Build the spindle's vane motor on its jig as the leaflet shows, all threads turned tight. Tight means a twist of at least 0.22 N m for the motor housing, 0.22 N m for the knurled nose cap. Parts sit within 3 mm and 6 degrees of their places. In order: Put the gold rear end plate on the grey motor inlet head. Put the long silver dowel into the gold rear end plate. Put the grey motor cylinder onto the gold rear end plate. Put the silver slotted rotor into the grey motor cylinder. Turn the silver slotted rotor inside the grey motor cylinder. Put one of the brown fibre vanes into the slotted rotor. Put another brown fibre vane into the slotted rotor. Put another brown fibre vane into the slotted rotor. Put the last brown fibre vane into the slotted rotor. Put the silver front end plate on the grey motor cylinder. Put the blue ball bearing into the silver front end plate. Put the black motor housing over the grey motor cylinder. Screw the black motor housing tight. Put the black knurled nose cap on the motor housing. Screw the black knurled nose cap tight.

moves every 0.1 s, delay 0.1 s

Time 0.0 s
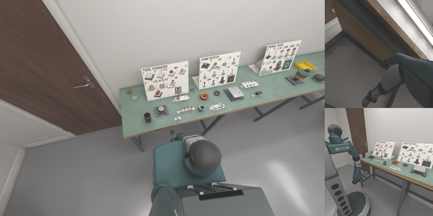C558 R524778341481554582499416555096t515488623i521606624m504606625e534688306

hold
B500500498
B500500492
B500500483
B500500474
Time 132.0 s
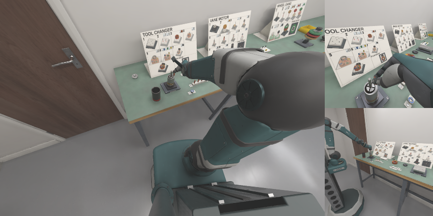C558 R521615393448577538558500581000t515538625i517551625m506544563e539526277

hold
hold
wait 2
Rt503512496i501495498m500501500
hold
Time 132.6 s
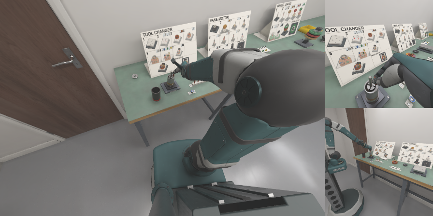C558 R520616393448577538558500581000t515538625i517551625m506545563e539526277

hold
R499501501499501502500
R498502501499503504500
R498503500499504505500
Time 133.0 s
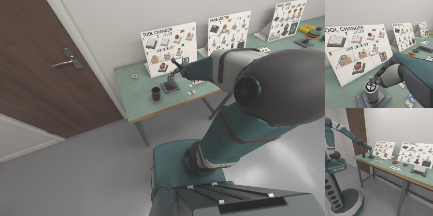C558 R520616393446575538560502580000t515538625i517551625m506545563e539526278

R498503500498504505500
hold
hold
R500502500
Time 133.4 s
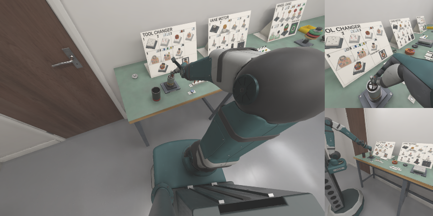C558 R519617393444574538562507578000t515538625i517551625m506545563e539526279

R500504500
R500505500
R500504500
hold
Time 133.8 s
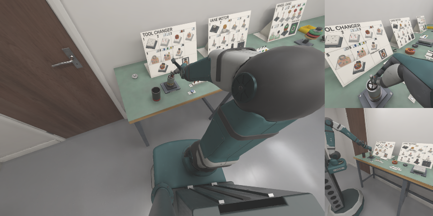C558 R519619393444574538562507578000t515538625i517551625m506545563e539526280

R500501500
hold
hold
hold
R500503500
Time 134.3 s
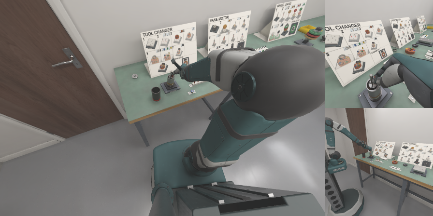C558 R519619393444574538562507578000t515538625i517551625m506545563e539526280

R499505500499499499500
R499507501499499498500
R499506501499499498500
R500503500499499499500
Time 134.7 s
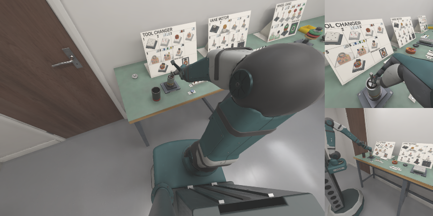C558 R519621394445575537561506579000t515538625i517551625m506545563e539526282

R500501500
hold
hold
Rt502509497i500496499
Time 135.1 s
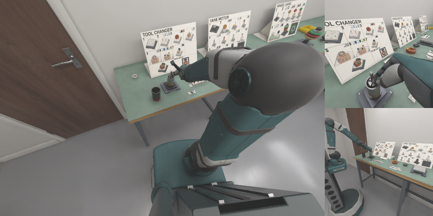C558 R519622394445575536561507579000t515538625i517551625m506545563e539526282

Rt501503499i500499500
Rt500499500i500501500
Rt500496500i500502501
Rt500495500i499504501
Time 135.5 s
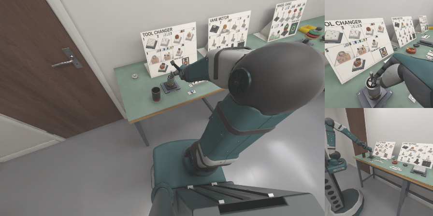C558 R519622394445575536561507579000t515536625i517552626m506545563e539526282

Rt500491499i498516501m500499505
Rt500495500i499510500m500498507
Rt500499500i499506499m500500505
Rt500503500i499503499m500501504
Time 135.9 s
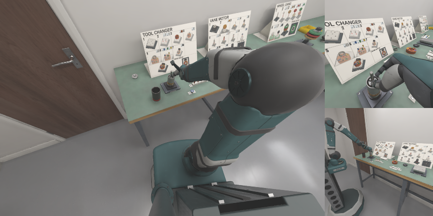C558 R519622394445575536561507579008t515530624i516561626m506544568e539526282

Ri500500499m500500502
Rm500500502
Ri500499500m500500502
hold
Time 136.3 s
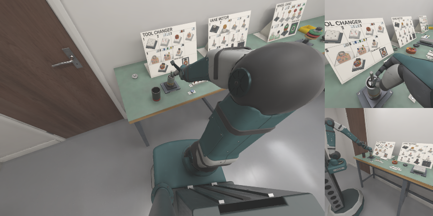C558 R519622394445575536561507579006t515533624i515562625m506545572e539526282

Rm500500502
Ri500499500
R500498500t500498500i500501500m500499501
R500487500m500499501
R503475500500501500500
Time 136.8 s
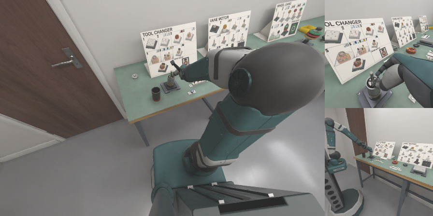C558 R519621394445576536561507579006t515532624i515562625m506544574e539526282

R519472501501504499500
R537476502501508499500
R549487503500510498500
R554496503500511498500
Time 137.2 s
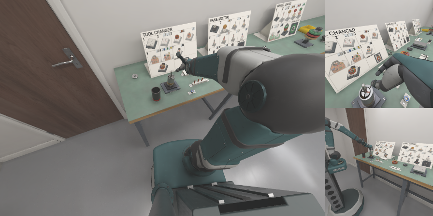C558 R529611394448575541567506574007t515531624i515563625m506544574e540526275

R557503503501511498500
R557507503501511498500
R558511502500511498500
R557514503500511498500
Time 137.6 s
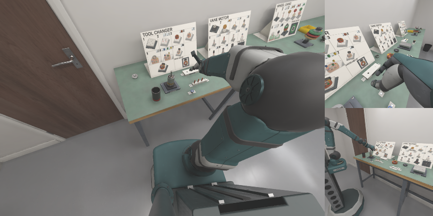C558 R554613396458577549579503562007t515531624i515563625m506544574e541526277

R556519503500510498500
R553524502501510498500
R546533501501508498500
R537539501500506498500
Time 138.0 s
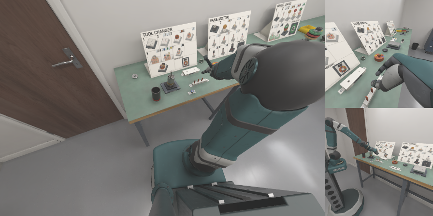C558 R574622397467577554586501551007t515531624i515563625m506544574e546527287

R521534504
R507523506
R501511504
hold
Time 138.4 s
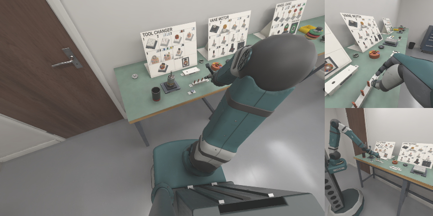C558 R579633399469578555587501549007t515531624i515563625m506544574e550530296

hold
R500500499
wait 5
R497506505500499500500
R494513510500498500500
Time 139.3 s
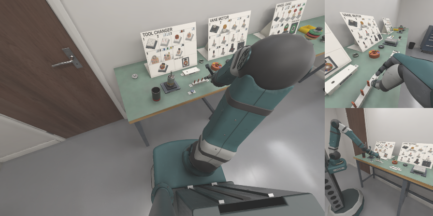C558 R579633399469578555587500549007t515531624i515563625m506544574e550530297

R493518513500497500500
R493518512
R494514509500498500500
R496509507
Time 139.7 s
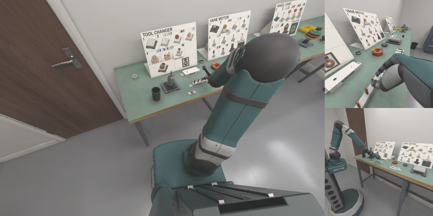C558 R576640404467578554586500552007t515531624i515563625m506544574e552534305

R498504503
R499501501
hold
Rt500505500i500495500
hold
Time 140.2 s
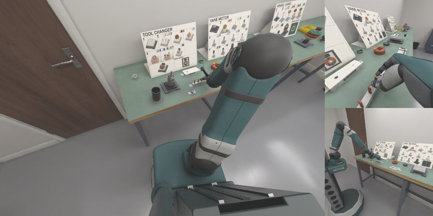C558 R575642405467578553585500552007t515531624i515563625m506544574e552535307

Rt500505500i500495500
Rt500505500i500495500
Rt500504500i501495500
Rt500504500i501494500
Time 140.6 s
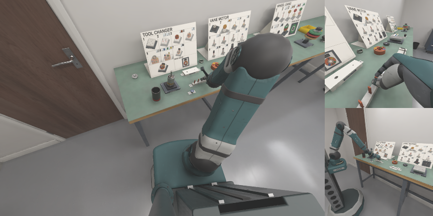C558 R575642405467578553585500552000t515537624i516557626m506544574e552535307

Rt500505500
Rt500503498i500496498
Rt501507497i501493497m500500497
Rt501509496i502492496
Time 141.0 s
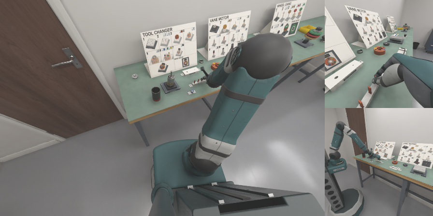C558 R575641405467578553585500552000t515538625i516552626m506544574e552535307

Rt501511496i501494497m500500497
R499498500i501495498m500500497
R499490500t501510497i501495497m500500497
R499480500
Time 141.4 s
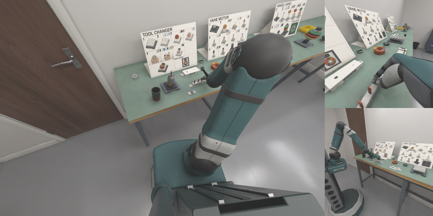C558 R575641405467578553585501552000t515538624i517551625m506544570e552534306

R494465499501499500500i501495497m500500497
R488455498500497500500
R479454497500496500500i501496498m500500497
R471457497500494500500
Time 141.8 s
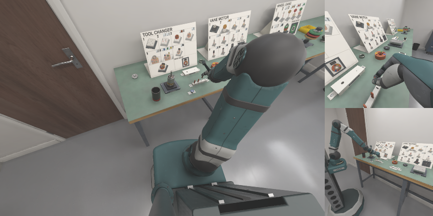C558 R573629405466578553584500554000t515537624i517550625m507544567e548530297

R463463496500493500500i500496498m500500497
R459466496500492500500
R455471495500491500500
R452474496500490500500t503510497i501497498m500501499
